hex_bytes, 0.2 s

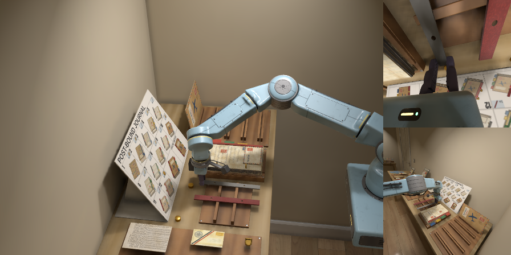R -27 1207 1253, 0 100 -2, -19 -2 -98, 18. Base. Camera 1240, -3 61 79, 100 5 0

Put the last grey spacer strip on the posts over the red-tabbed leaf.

800800800800800800A08800800800
